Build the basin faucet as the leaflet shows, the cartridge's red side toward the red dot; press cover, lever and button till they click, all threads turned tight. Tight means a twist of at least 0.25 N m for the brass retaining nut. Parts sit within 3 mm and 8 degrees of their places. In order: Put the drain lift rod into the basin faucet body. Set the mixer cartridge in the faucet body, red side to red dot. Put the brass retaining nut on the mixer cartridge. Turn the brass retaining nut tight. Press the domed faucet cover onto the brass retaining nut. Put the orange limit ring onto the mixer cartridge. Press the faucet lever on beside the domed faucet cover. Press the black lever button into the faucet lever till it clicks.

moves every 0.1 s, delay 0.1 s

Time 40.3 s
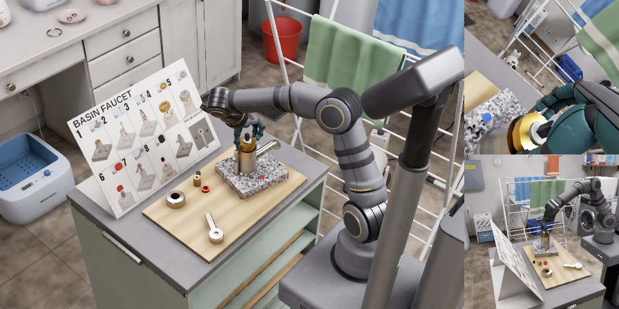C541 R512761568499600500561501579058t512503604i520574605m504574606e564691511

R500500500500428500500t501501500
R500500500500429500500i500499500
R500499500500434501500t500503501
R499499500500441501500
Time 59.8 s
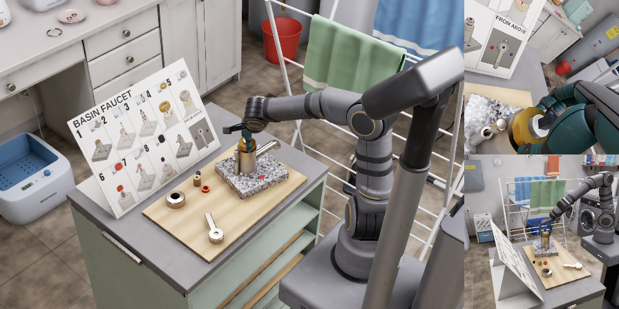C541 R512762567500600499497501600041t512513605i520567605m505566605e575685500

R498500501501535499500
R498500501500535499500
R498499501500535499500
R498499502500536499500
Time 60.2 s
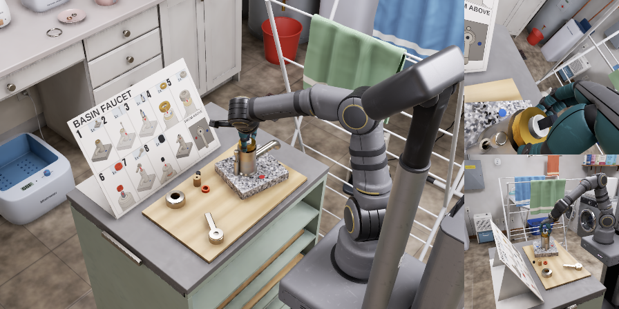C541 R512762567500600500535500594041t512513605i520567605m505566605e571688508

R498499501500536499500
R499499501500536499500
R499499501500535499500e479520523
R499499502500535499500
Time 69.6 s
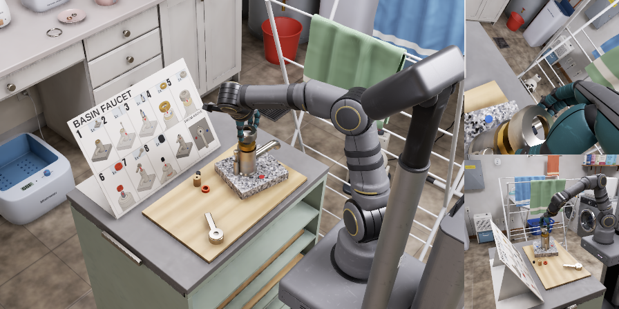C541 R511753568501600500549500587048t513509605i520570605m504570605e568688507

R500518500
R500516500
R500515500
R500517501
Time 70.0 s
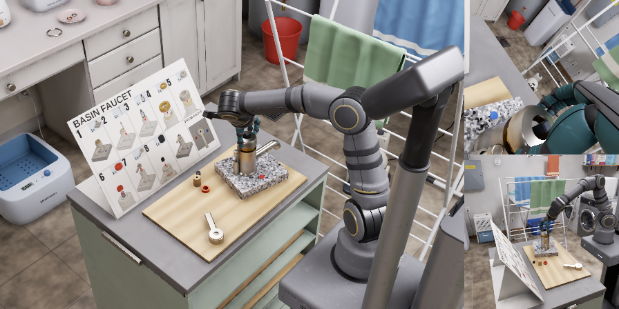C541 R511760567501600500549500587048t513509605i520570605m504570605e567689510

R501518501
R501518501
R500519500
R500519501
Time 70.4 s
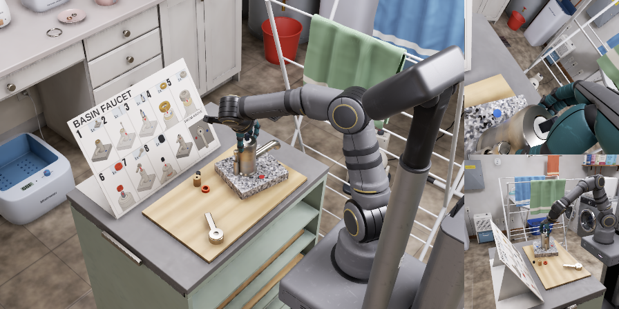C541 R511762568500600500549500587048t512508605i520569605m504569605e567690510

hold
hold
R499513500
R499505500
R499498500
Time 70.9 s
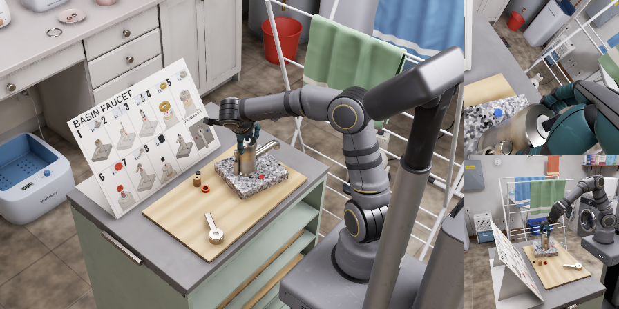C541 R512763568500600501549499587048t512508605i520569605m504568604e567690511

R499497500
hold
hold
hold
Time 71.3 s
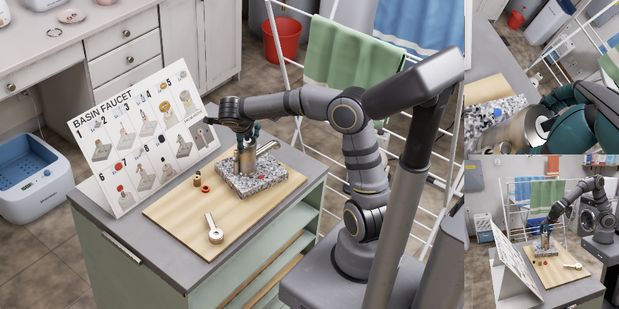C541 R511763568501600500549500587048t512508605i520569605m504568605e567690510

R499498501t503531493i499485498m501487497
R499496501t501511499i500495499m500495499
R499487501t500499500i500501500m500501500
R498475500t500499500i500501500
R494457498t500498500i500501500m500501500
R486448493t500498500i500502500m500501500
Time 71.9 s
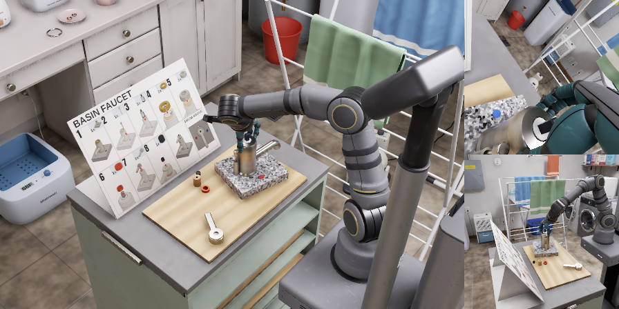C541 R511760568501600500549500587053t512506605i520571605m504571605e567689509

R470460486t500494499i500505500m500505500
R455482479i500507500m501507500
R447514475t501497500i500504500m501505500e468520521
R447537475e464525523
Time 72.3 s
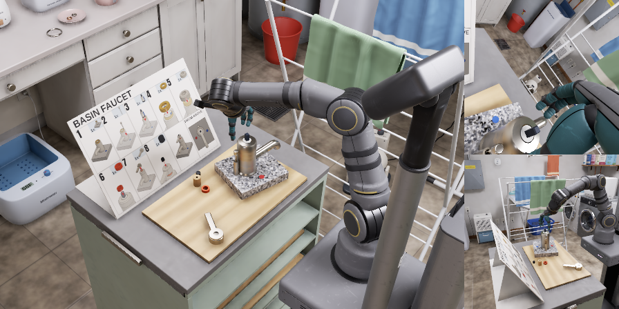C541 R504747564500600500548500587061t512502604i520575605m504575605e565690509

R453555478t501501500e463529522
R460564481500499501500e464530518
R468569484t500501500e467530515
R475568487
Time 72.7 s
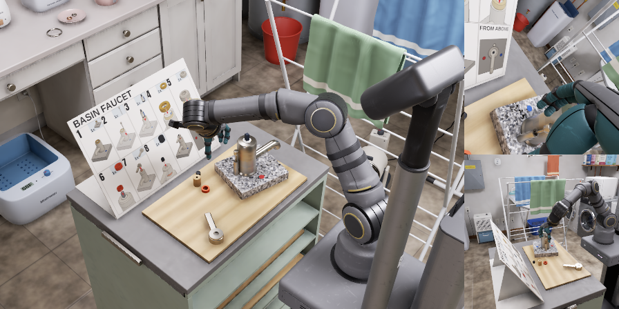C541 R488763556501600500548500588063t513502604i520577605m505577605e551700517

R484559491
R490546495
R496529498
hold
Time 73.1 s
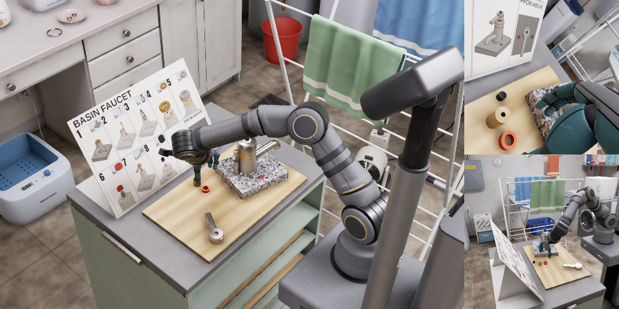C541 R482781553500600500548500588063t512502604i520577605m505577605e544707519

hold
hold
hold
hold
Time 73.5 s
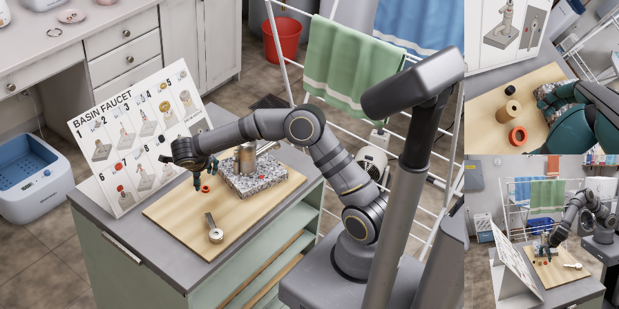C541 R482784553500600500548500588063t512502604i520577605m505577605e544707519

R501509501t500507500i500493500m500494500
R501518502501501500500t500513500i500488500m500489500
R501525502t500513500i500487500m500488500
R501524501t500507500i500496500
R501517501t501508500i499496500
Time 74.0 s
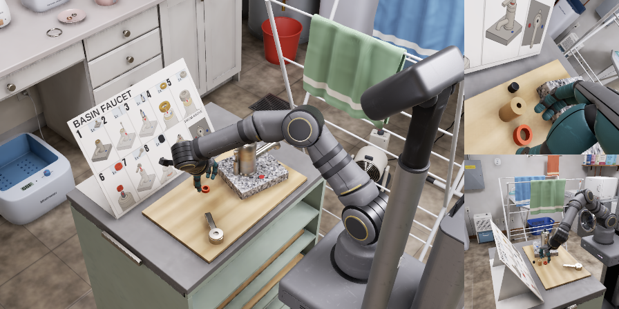C541 R482788553500600500548500588043t512512604i520566605m505568605e543709520

Rt500499500
Rt500501500i500498500m500499500
Rt501513497i500493499m500492498
Rt502528492i499486497m500486496
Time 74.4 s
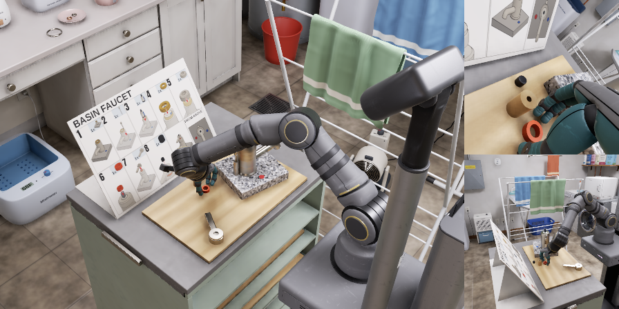C541 R482792553500600500549500587036t513515604i520563605m505564605e542711520

Rt503535486i498482495m500482494
Rt499490502i500504501m500504502
Rt499486503i500505501m501505502
Rt499485502i500506501m501506502
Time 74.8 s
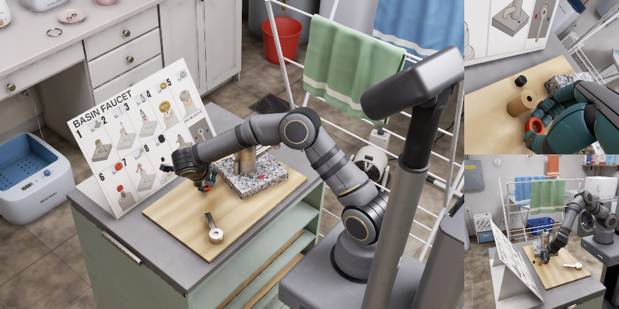C541 R482792553500600500549500587020t513525603i520558605m505558604e542711520

Rt499492501i500503501m500503501
Rt500502500i500498500m500498500
Rt500507500i500495500m500495500
Ri500494500
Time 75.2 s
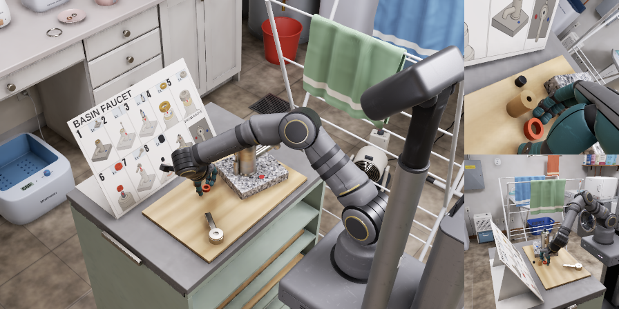C541 R482792553500600500549500587034t513515605i520562606m506562605e542710520

Rt500506500i500495500m500495500
Rt500505500i500494500m500495500
Rt500505500i500494500m500495500
Rt500505500i500494500m500495500
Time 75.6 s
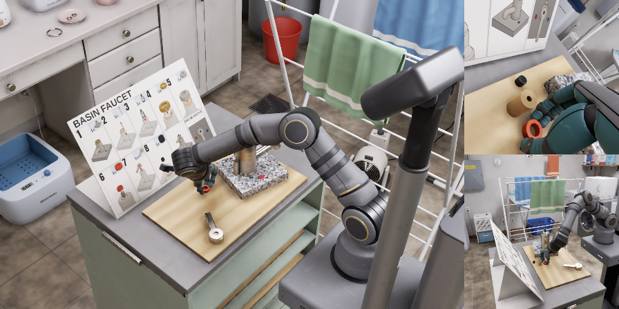C541 R482792553500600500549500587021t513521605i520555606m506555605e542710520

Rt500502500i500498500m500499500
Rt500507498i500497499m500498499
Rt501512497i499495498m499496498
R501500500500499500500t501515495i499494497m499494497
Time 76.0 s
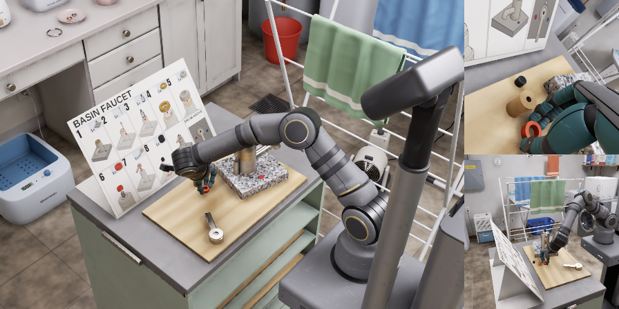C541 R482792553500600500549500587019t513521605i520552606m506553606e542710520

R501490501500496500500i499494498
R501476501500490500500t501514496i499493498m500493498
R502454502500477500500i499492498e529469493
R506436503500464500500e546457487
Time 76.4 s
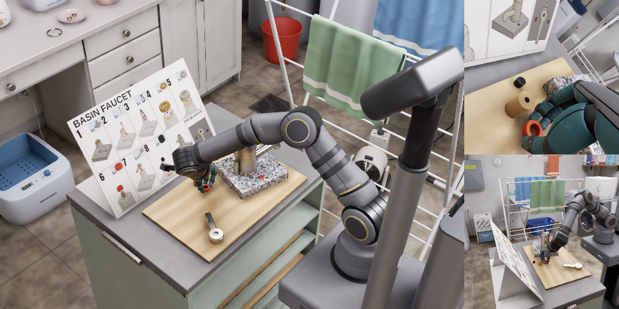C541 R482790553500600500546500589017t513524604i520552606m505553605e543709520

R513424506500453500500
R520419509500448500500
R529424513500447500500
R537432517500449500500
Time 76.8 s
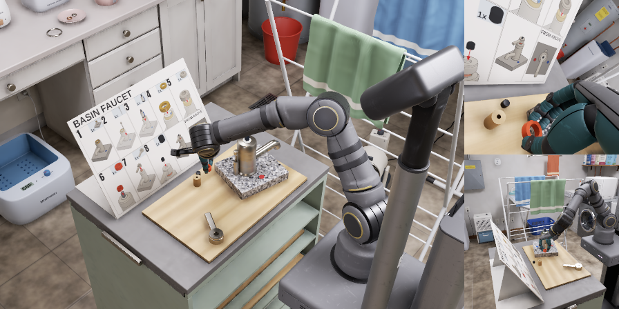C541 R486766555499600499498501600016t513523604i521552606m505553606e565691511

R543447519500452500500
R545463522501457500500
R546476524501462500500
R543487524502466501500
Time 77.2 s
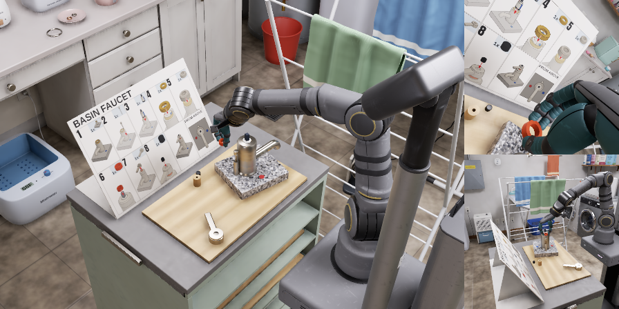C541 R498750560500600498450502586016t512523604i521552606m505553606e576684494

R539498522501469501500
R530504517501474502500
R519506511501483501500
hold
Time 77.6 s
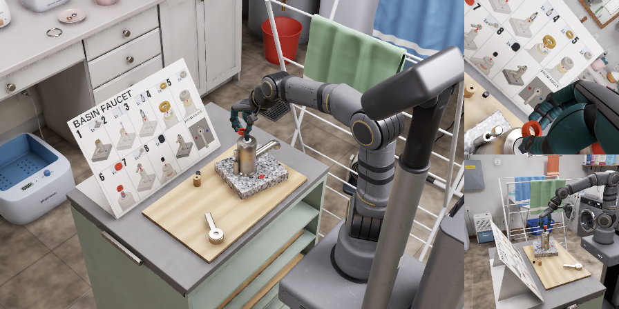C541 R509749566500600499427500568016t512523604i521552606m505553606e577684490

hold
hold
hold
hold
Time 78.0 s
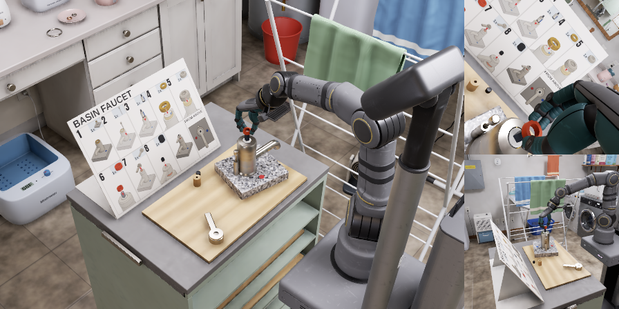C541 R511750568499600500422499563016t512523604i521552606m505553606e577684491

hold
R500500500501500500500
R500500499502500500500
R500501499
R500503500502500500500t502513497m500493497
R500506500
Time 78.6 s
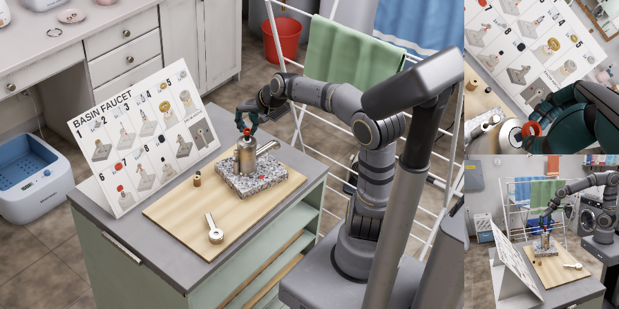C541 R511750567499600502422498563016t512523604i521552606m505553606e577684490

R500508501
R500511501
R500512501
R500513500
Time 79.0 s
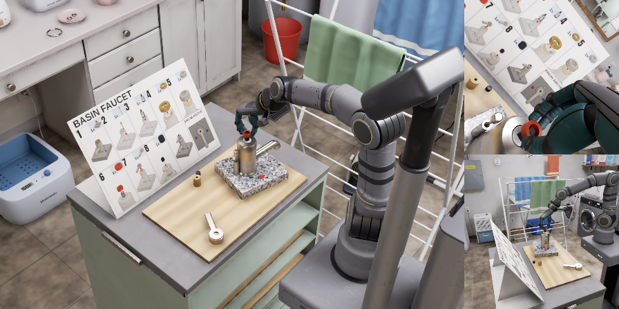C541 R511753567499600502422498563017t513523605i521552606m506552605e577684491

R500512500
R500510500
R500508501
hold
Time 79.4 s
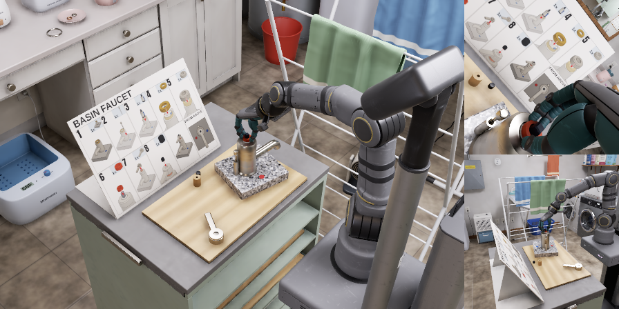C541 R511756567499600503422498563017t513523605i521552606m506552605e577684492

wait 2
R500501500t502511497i498494498m499495498
R500500500t501504499i499498499m500498499
Rt500499500i500501500m500501500
R500497500500499500500t500499500m500501500
R499488499500495500500t500498500i500502500m500502500
R497478494499489500500t500498500i500502500m500502500
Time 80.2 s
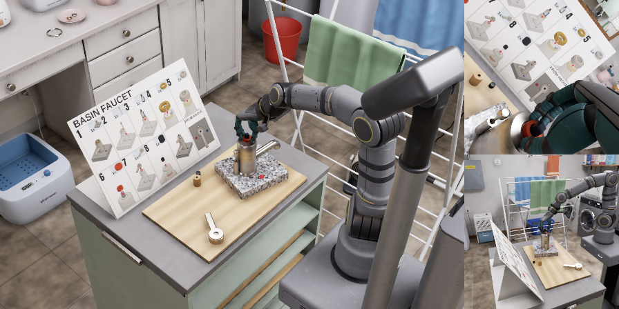C541 R511756567499600503422498562020t513521605i521553606m506554606e577684492

R491478475499480500500t500494500i500507500m500506500
R484485454499472500500t500490500i500512500m500512500
R477502436499466500500t500488500i500514500m500515499
R474517429499463500500t500493500m500510500
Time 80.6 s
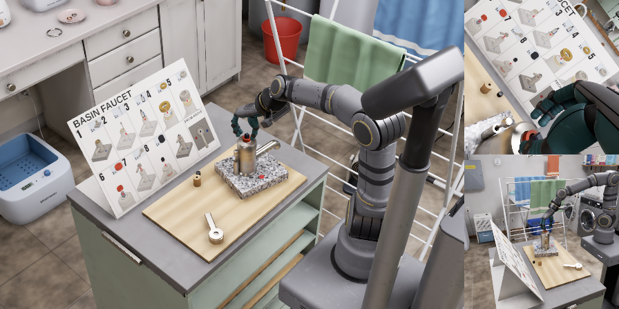C541 R509751559499600502411498545036t513514605i521562606m506563606e576684486

R474530427499461500500
R474538428499461500500
R475543429499461500500
R476546430499461499500m500499500
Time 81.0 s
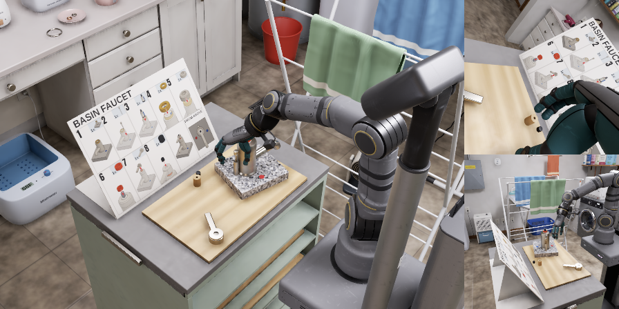C541 R502758539499600501401499511048t513509605i521569606m506570606e576684484

R477548433499461499500
R478549437499463499500e491506551
R482545447499468500500e489510555
R486538459499474500500
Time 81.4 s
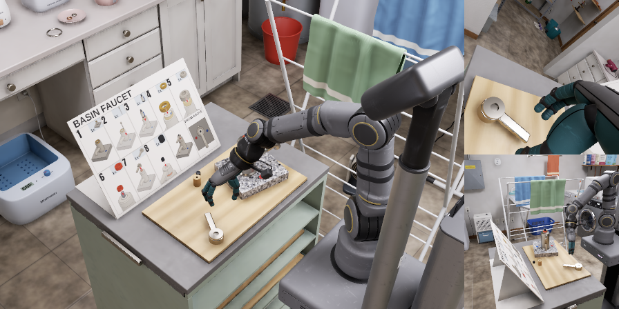C541 R495772518500600500405500470048t513509605i521569606m506570606e575684493

R491524475500483501500i499500500
R495513488
hold
hold
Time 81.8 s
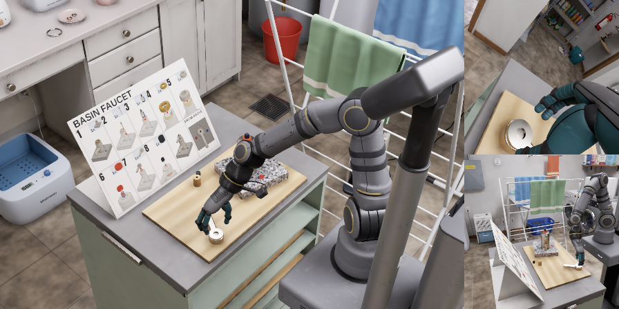C541 R491782507500600500414500449048t513509605i520570606m506569606e572687506

hold
hold
R501510501
R502519501499500499500
R502526501
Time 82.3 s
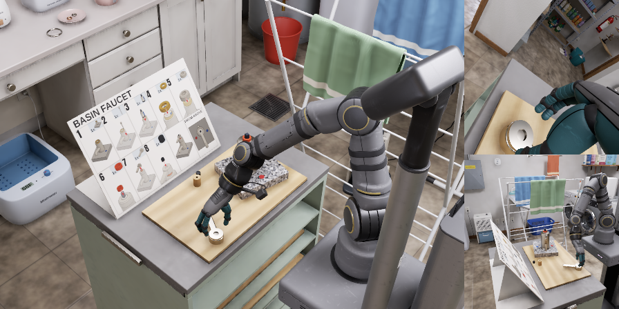C541 R491783507500600500414500449048t513509605i520570606m506569606e571688507

R501525501
R500518500
hold
hold
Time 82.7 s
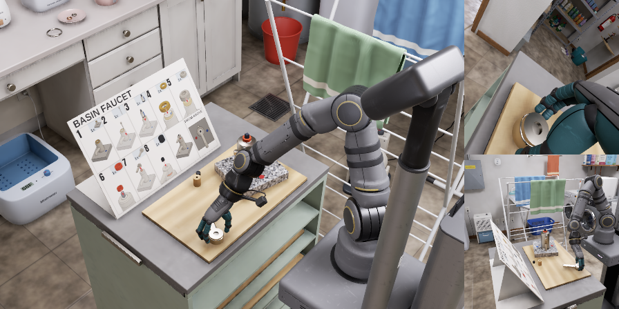C541 R491790507501600499414500448048t513509605i520570606m506569606e569691514

hold
hold
Rt500502500i500498500m500497500
Rt500504500i500496500m500494500
Ri500496500
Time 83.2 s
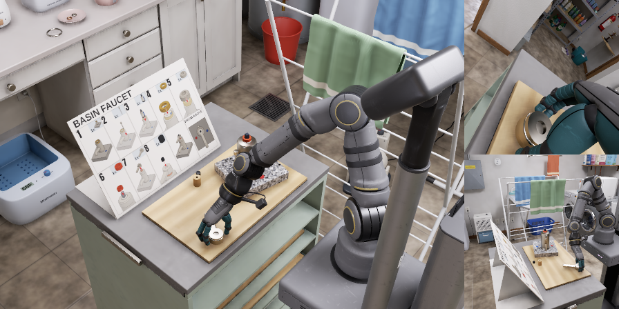C541 R491791507501600499414500448044t513510605i520568606m506567606e569691514

Rt500504500i500495500m500494500
Rt500505500i500495500m500494500
Ri500494500m500494500
Rt500499500i500494500m500499500
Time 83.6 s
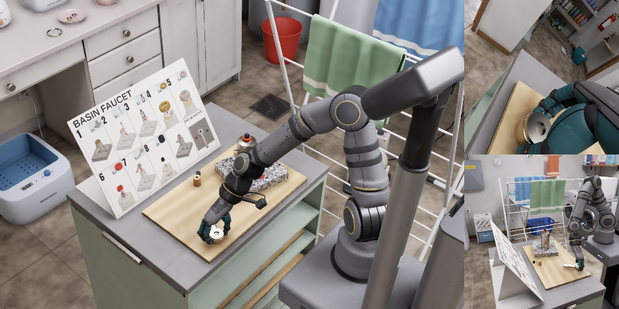C541 R491791507501600499414500448036t513514605i520562606m506561606e569691514

Ri500496500m500500499
Rt501515497i500494498m499492497
Rt503530492i499489497m499485495
R501498501t503530491
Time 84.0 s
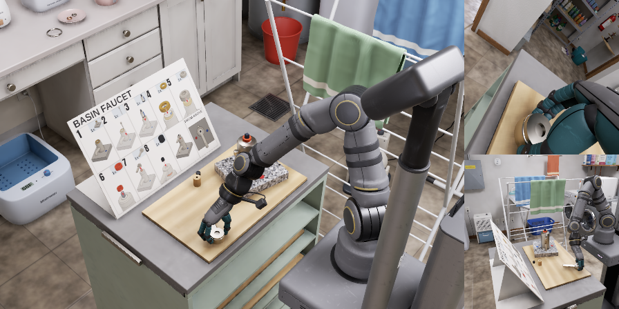C541 R491791507501600499414500448033t513514605i520559605m505560605e569691514

R501488502500503500500i498488497m500486495
R501476503500507500500m500485495
R503458510500516500500t502527492i498487496
R507445518500524500500
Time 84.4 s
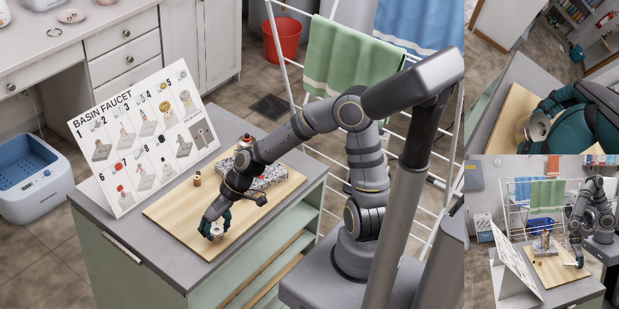C541 R492787508501600499412500452032t513516604i520560605m506560606e570690512

R512439531500531500500t502530490i499485496m499483493
R516439542500535500500t502534487i498484495m499482492
R518443552500537501500t503537485i498482494m499480491
R520447559500537501500
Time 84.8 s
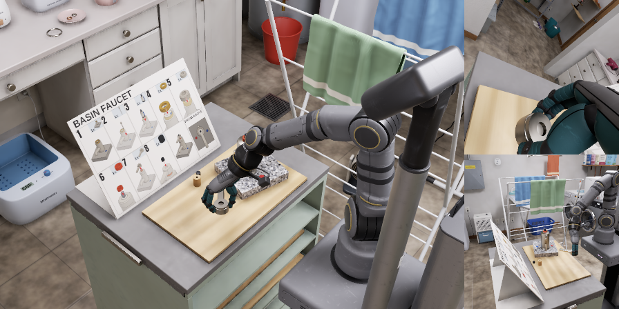C541 R495769517500600499402500482031t513516604i520559605m506560605e575684489

R522452564500537500500
R524457567500537500500
R525463570500538500500
R526468572500538500500e492500506
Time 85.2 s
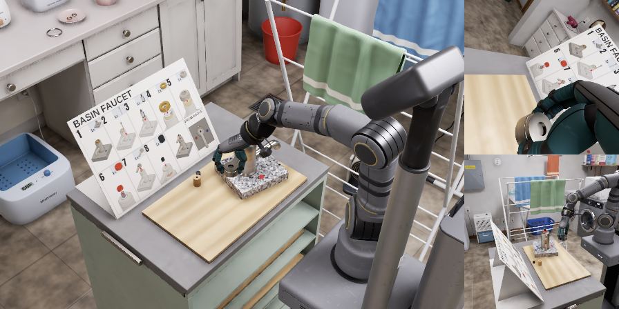C541 R501755536500600499402500521031t513516604i520559605m506560605e575684477

R526474573500537500500
R525481571500535500500
R521493560500530500500
R516502546501524500500
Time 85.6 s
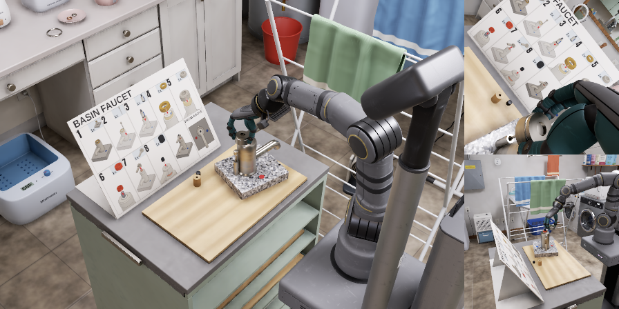C541 R509747558499600499418500557031t513516604i520559605m506560605e573684481

R509506528501515500500
R504504514501508500500
R501502505
hold
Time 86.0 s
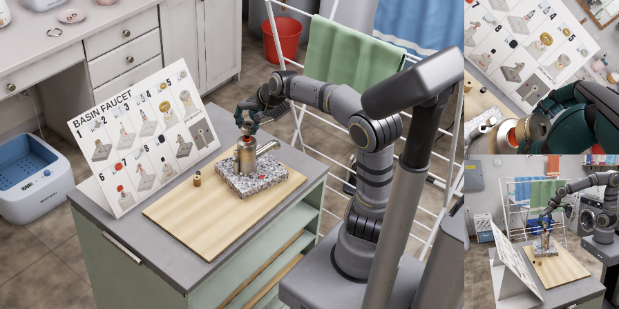C541 R512748568499600499429500570031t513516604i520559605m506560605e575684488

hold
hold
R498501500503502497500
R497502500506504494500
R496504500
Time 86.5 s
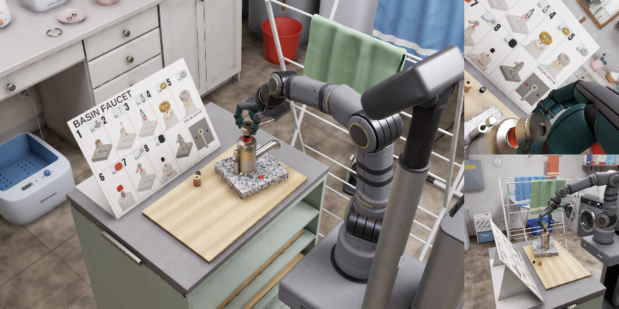C541 R512748568500600500429500571031t513516604i520559605m506560605e575684488

R497505500504503496500
R499506500
R500506501
R500508500
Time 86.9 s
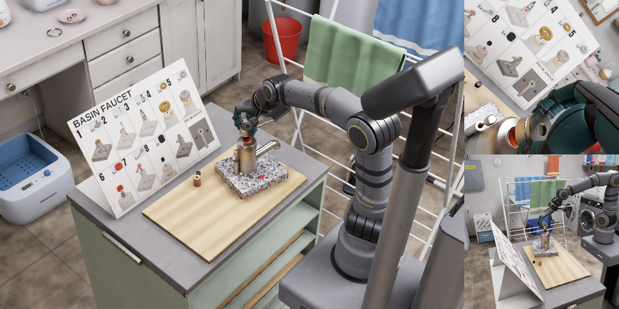C541 R511750568505600505432500573031t513516604i520559605m506560605e574684487

R500510500
R500513500
R500515501
R500516501
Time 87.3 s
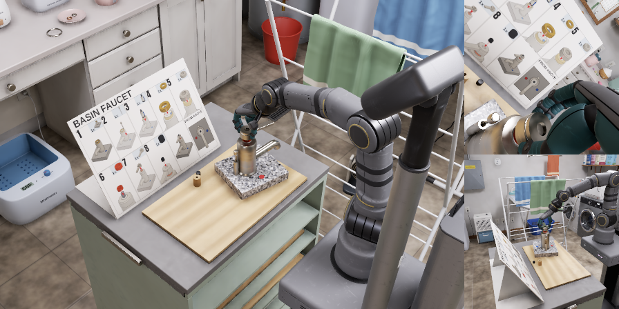C541 R511753567505600505432499573031t513516604i520559605m506560605e575684488

R500519501
hold
R501517500
Rm499483494
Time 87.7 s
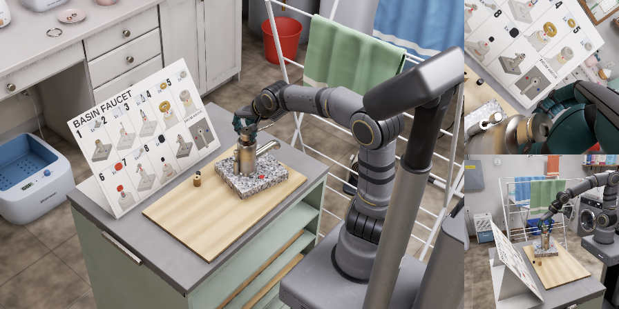C541 R511754568504600506432498573031t513514604i520557604m506558604e576684491

R502513500
R502506500
R502499500
R502497500e492501489
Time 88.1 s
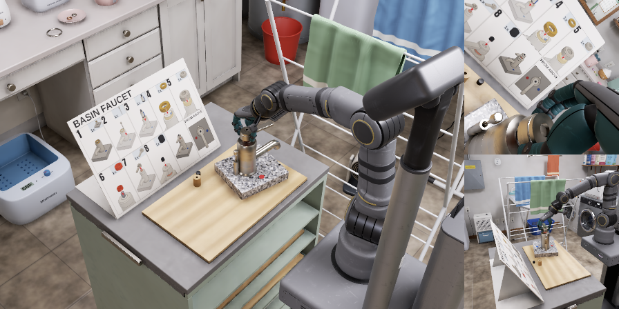C541 R511754568504600506432499573031t513514604i520557604m505558604e576684491

Re494500492
hold
hold
hold
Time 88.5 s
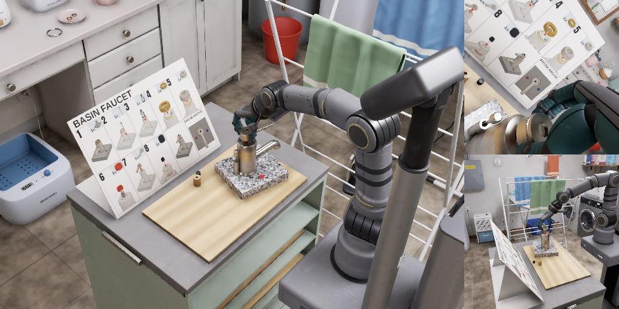C541 R511754568505600505432499573031t513515604i520558604m505559604e574684488

hold
Rt501520495i499491498m500490497
R501499500t500499500i500499500m500499500
R501498500i500501500m500501500
R501496500t500499500i500501500m500501500
R501487500499500500500t500499500i500502500m500502500
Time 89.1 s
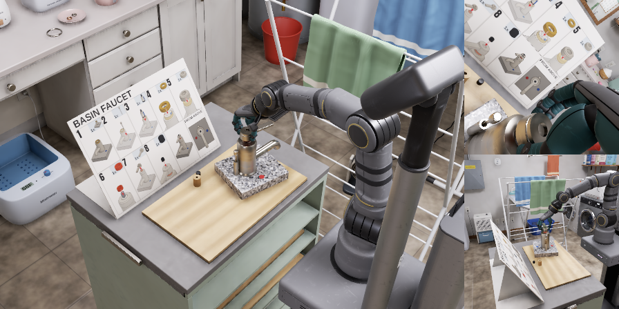C541 R511754568505600505432499573035t513512604i521559605m506560605e574684488

R500475501499499500500t500498500i500502500m500502500
R496456501499498501500t500495500i499508500m500507500
R490444501499497501500t499497500i499509500m500507500
R476451501498496501500i499505500m500505500
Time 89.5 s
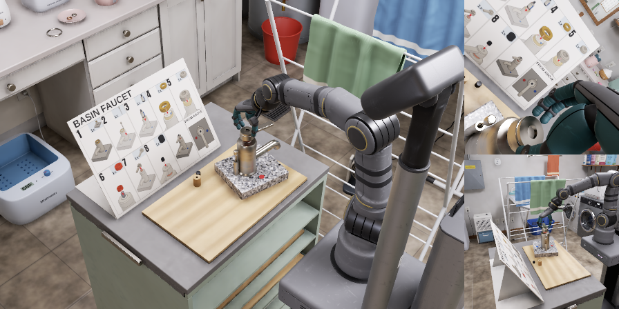C541 R511748568505600505432500573041t513511604i521563605m506564605e573684486

R463466502t500501500e525503552
R454493504498497501500t500501500
R449521506499497502500
R449547505499496502500
